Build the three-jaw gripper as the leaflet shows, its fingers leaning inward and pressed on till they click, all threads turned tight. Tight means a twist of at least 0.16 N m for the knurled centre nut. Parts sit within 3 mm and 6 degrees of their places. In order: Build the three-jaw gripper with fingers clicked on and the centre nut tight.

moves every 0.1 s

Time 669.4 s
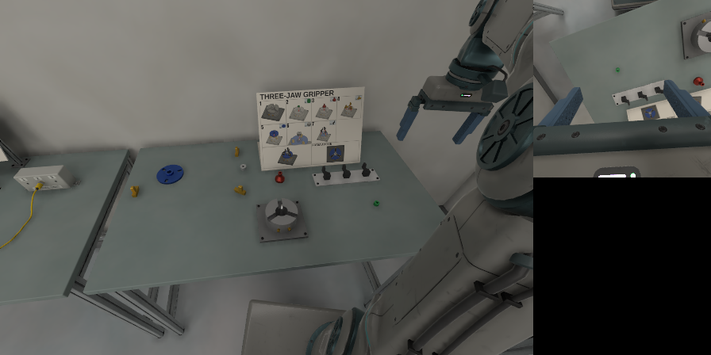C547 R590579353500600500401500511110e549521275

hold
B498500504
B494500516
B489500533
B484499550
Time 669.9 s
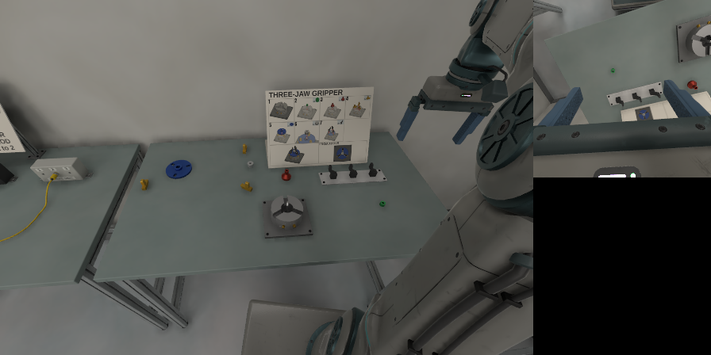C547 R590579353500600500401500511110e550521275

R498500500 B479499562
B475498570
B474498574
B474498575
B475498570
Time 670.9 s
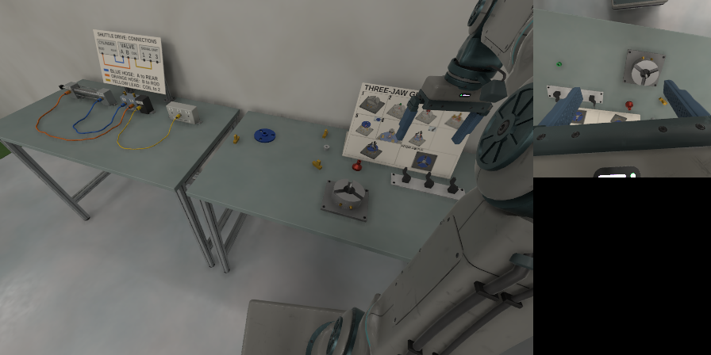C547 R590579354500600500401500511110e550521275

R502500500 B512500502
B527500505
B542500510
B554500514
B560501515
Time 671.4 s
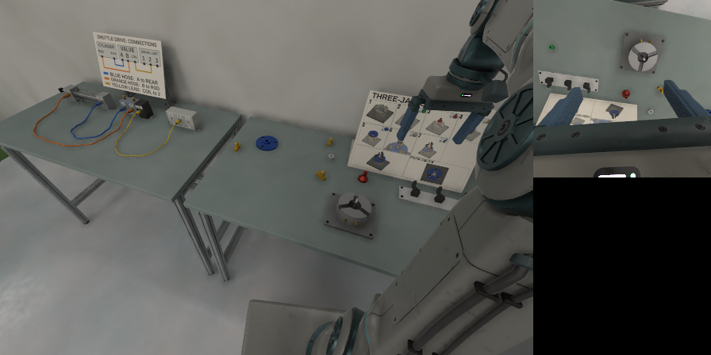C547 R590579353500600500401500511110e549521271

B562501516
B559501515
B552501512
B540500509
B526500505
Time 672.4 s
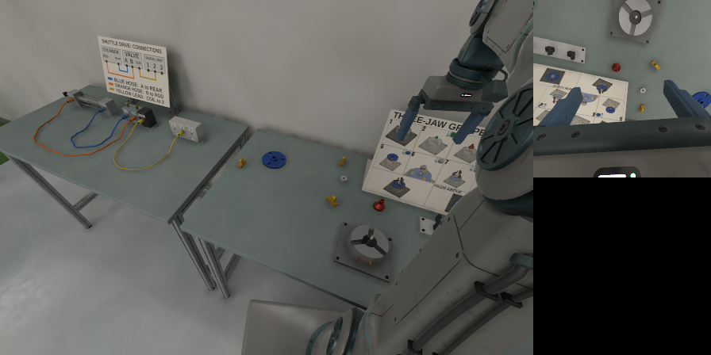C547 R590579353500600500401500511110e549521274

hold
R502501498500500500495
R510507493500501500500
R520513485500503500490
R532521475500505500500
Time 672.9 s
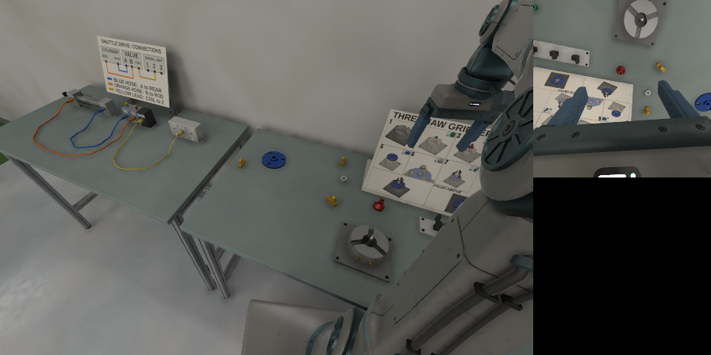C547 R595582349500600500401500514095e550521274

R541527468500506500491
R545530466500506500500
R546530465500506500490
R546530465500506500500
R546531465500506500490
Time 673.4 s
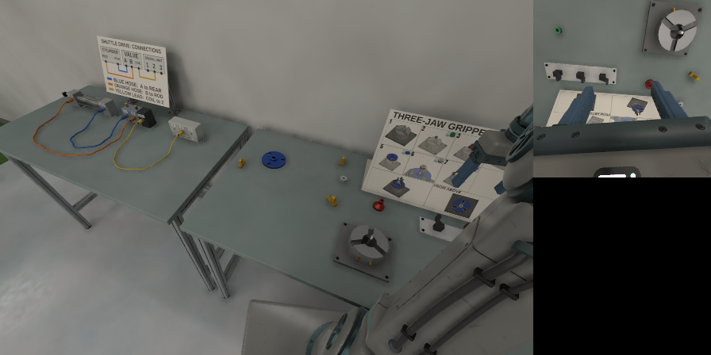C547 R619598332499600500403499524066e554521273

R545531466500506500500
R545533466500506499491
R543535467500506499500
R542538468500506499493
R539542471500506500500
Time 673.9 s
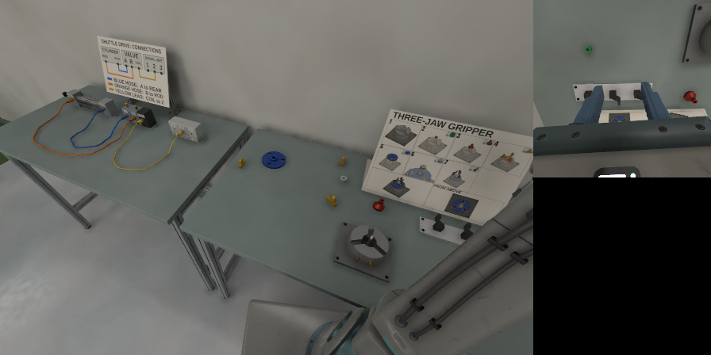C547 R642616315500600501406500534050e566525278

R536547473500505500495
R531552477499504499500
R526555480499504499497
R520557485500503499500
R514557490
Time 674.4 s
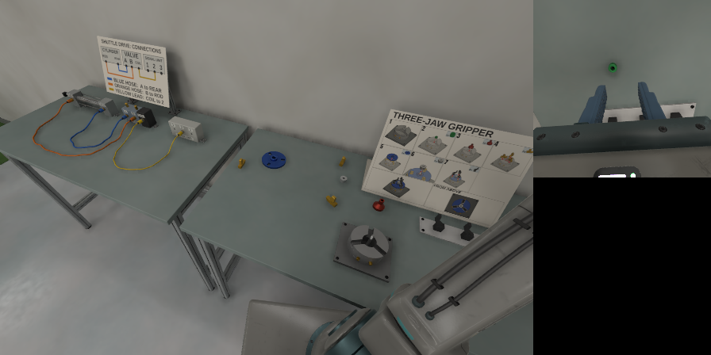C547 R655645304500600500409500541042e584534285

R507546495
R502533498500501500500
R500516500
R500506500
hold
hold
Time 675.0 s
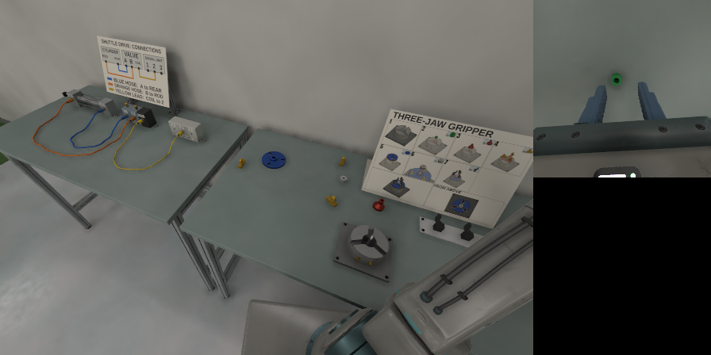C547 R657656303500600500409500541042e592539288

R503510499
R506521498
R506526497
R504521498
R501512499
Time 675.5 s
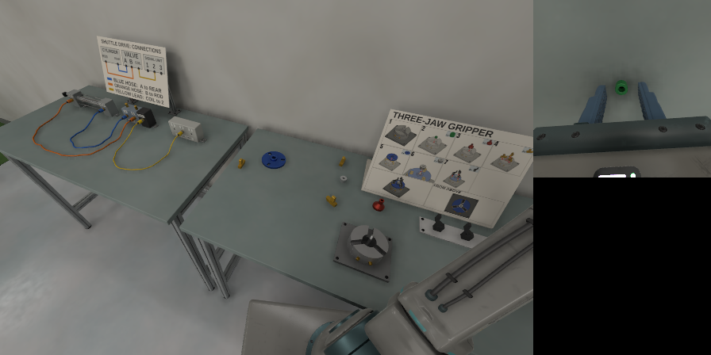C547 R659665302499600500409499541042e598544289

hold
hold
R500500500500500499460
R500500500500500499460
R500500500500500500479
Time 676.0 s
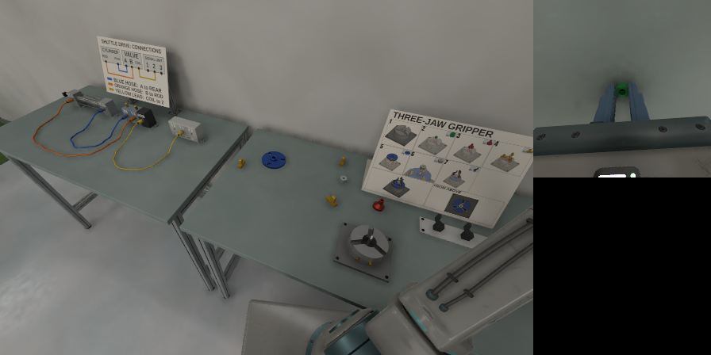C547 R659666302501600500409500541017e598544289

hold
hold
hold
R492488502
R481477506
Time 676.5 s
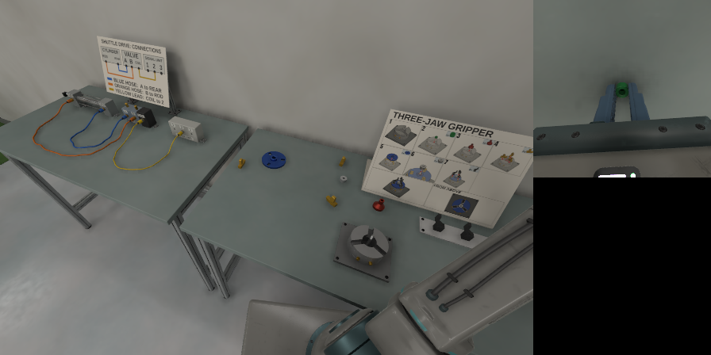C547 R658665302500600500409500542017e597544289

R462472512
R447475517
R439479521
R436480521
R436482521500499501500
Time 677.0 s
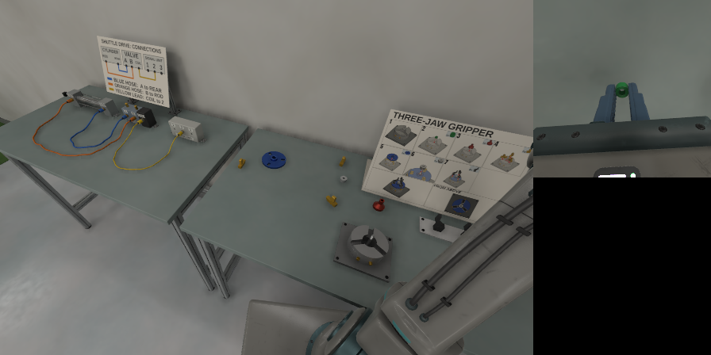C547 R632653311501600500409501541017e576530287

R436482521
R436482521
R436481521
R436482521
R437482521
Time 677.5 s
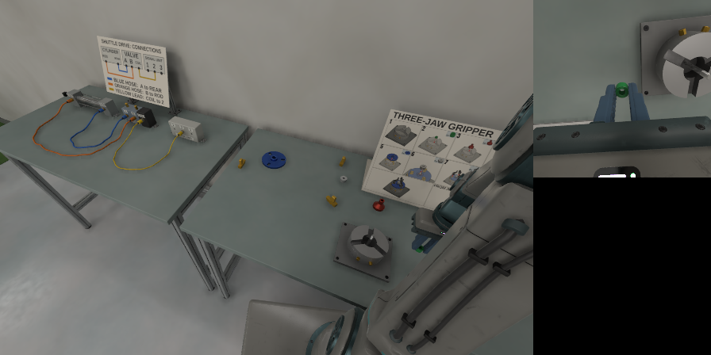C547 R599643322501600500409500541017e555522277

R438484520
R441487519
R455497515
R472505510
R488507505
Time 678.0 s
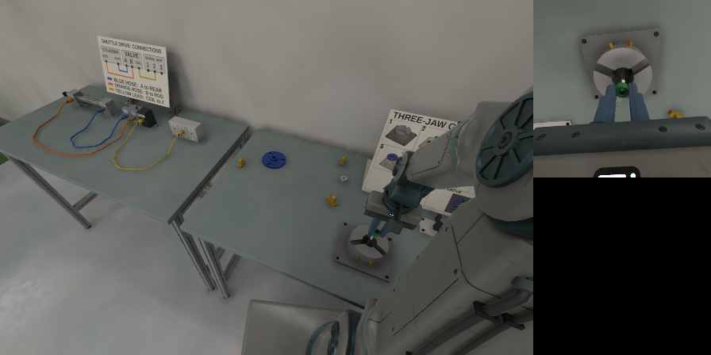C547 R574639330500600500409500541017e546520271

R496503502
R499500501500500500500
hold
hold
R505503501
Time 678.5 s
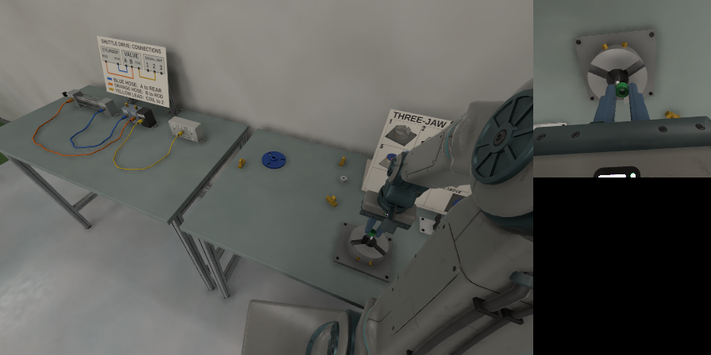C547 R572640331500600500409500541017e546520272

R509506501
R508506501
hold
hold
hold
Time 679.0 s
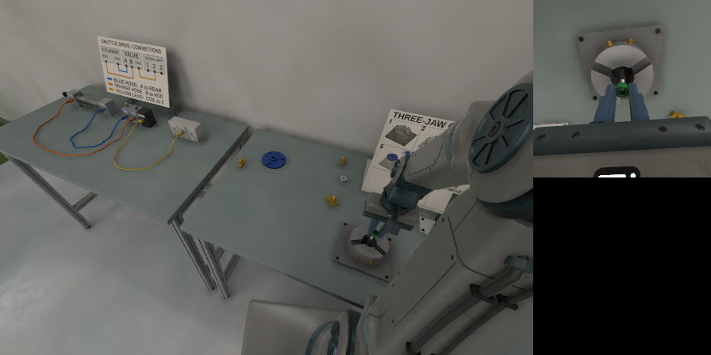C547 R575642331500600500409500541017e548521274

R500503500500499500500
R500507500
R500511501
R500514501
R500516500
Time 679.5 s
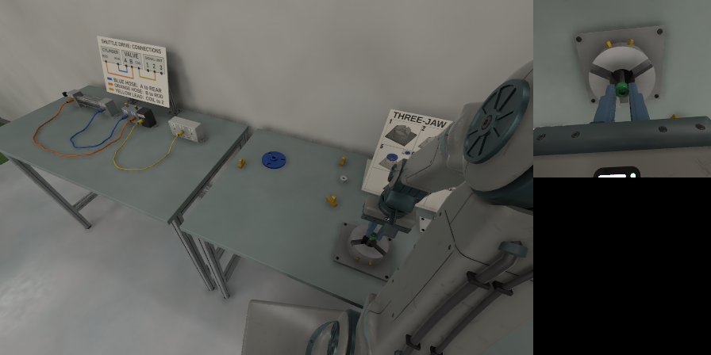C547 R575646331500600500408500540017e549522278

R500516500
R500513500
R500509500
hold
hold
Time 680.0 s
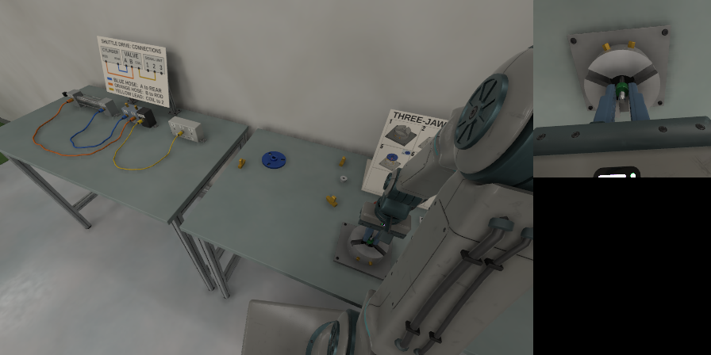C547 R575652331500600500408500540017e551523283

R500500500
hold
R500500500500500500510
R500500500
hold
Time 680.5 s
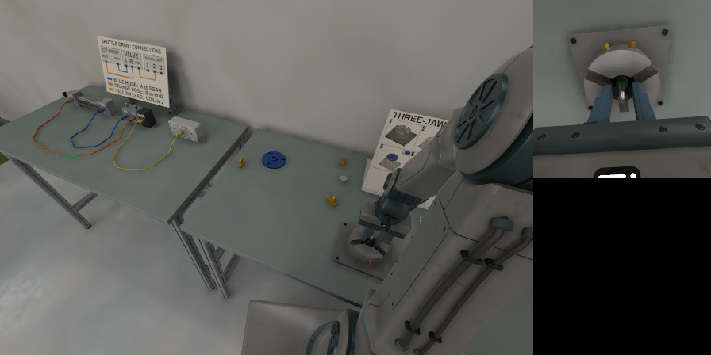C547 R575652331500600500408500540027e551523283

hold
R500498500
R500486500
R501472502
R506465511500501500500
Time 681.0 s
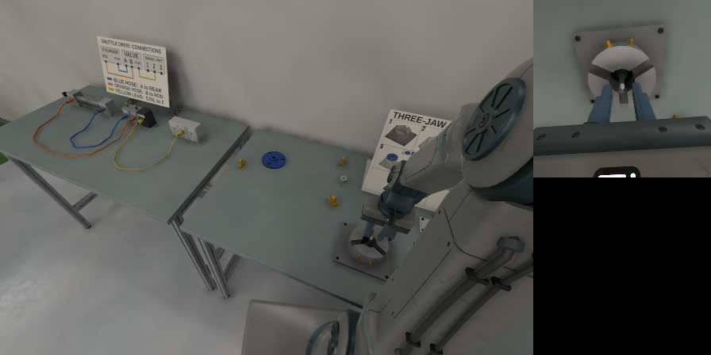C547 R575644332500600500408500540027e549522278

R514467523500501500506
R524481540499502500500
R531495551499502500510
R534508558500502500500
R534514558500502500503
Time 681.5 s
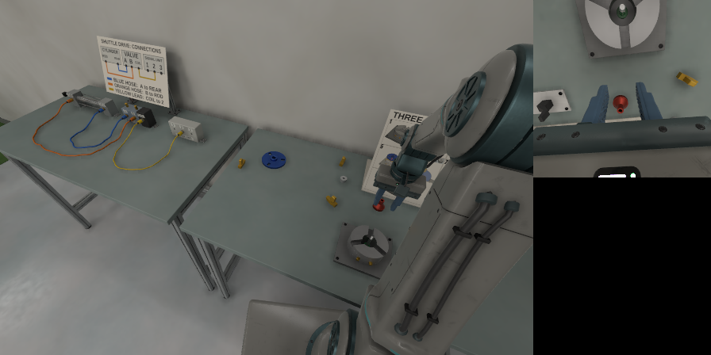C547 R589639355500600500410500543040e554526290

R532521554500503500500
R530527549
R521529533
R510526517
R503516505
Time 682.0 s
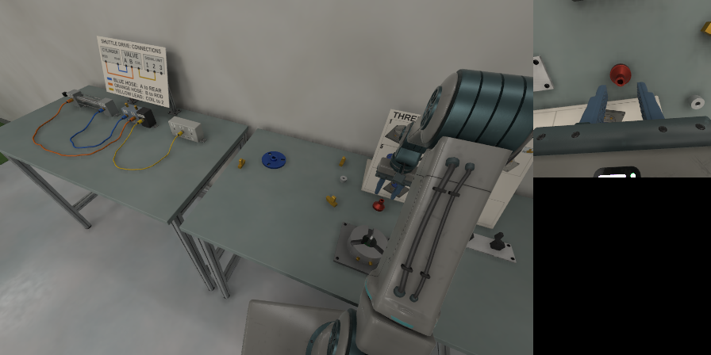C547 R599652372500600499411500545040e565539312

R501506501501501499500
R500501500
hold
R500502500
R501509499
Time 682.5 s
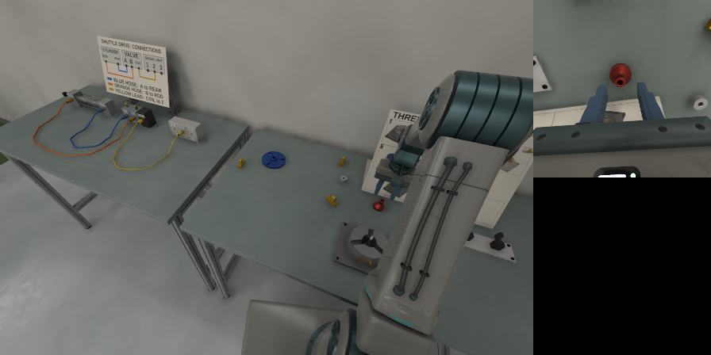C547 R599653373500600500411501546040e565539313

R501518498
R501521499
R501518500
R501510500
R500503500501500500500
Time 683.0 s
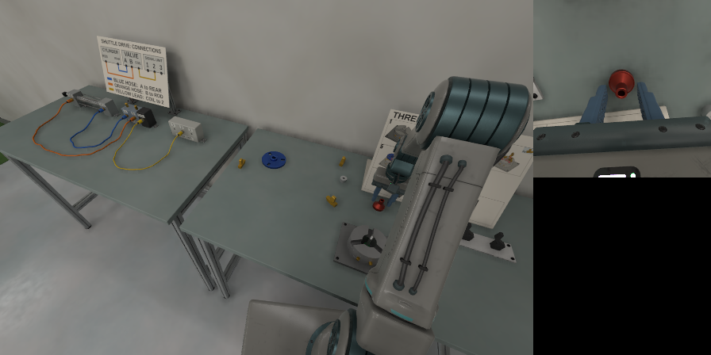C547 R600661372500600500411500546040e567543316

hold
R500499499500500500461
hold
R500500500
hold
hold
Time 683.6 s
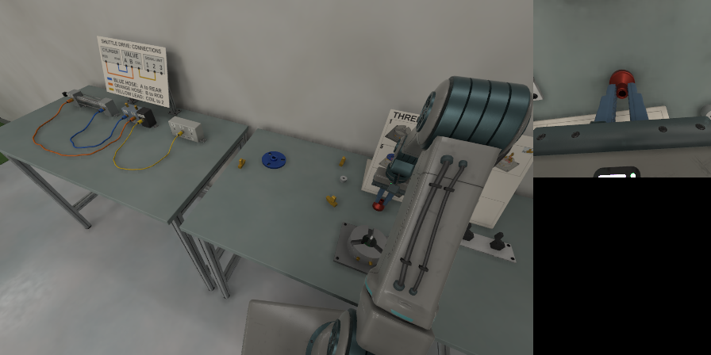C547 R600661372500600500411500546015e567542316

hold
R499485499
R498468496
R493451488
R487445479500499500500
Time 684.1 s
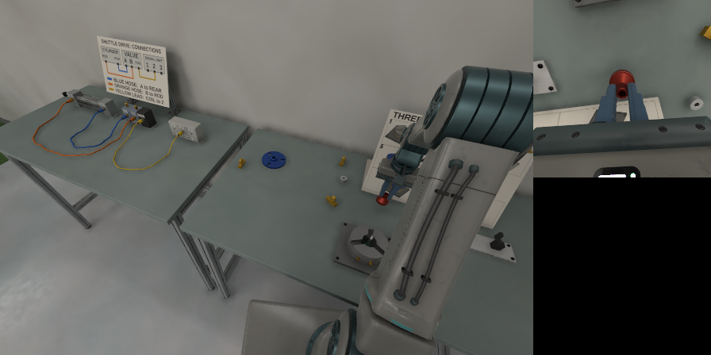C547 R598647369501600500411500546015e563537309

R479449466
R473459455500499501500
R468472447500499501500
R466482444499498500500
R465493443499498500500
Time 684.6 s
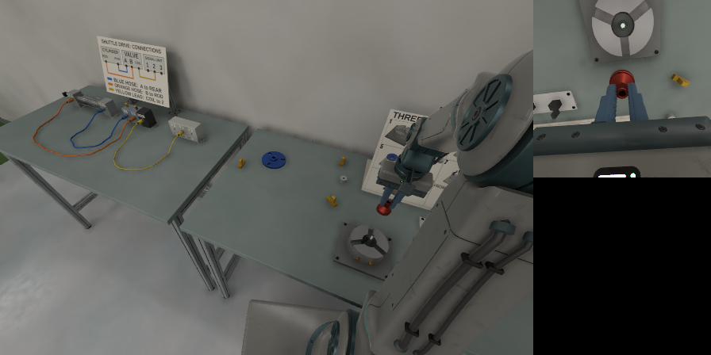C547 R583630344501600501410500543015e551523282

R467502447
R477512463499499501500
R488519481
R496515494
R499506498
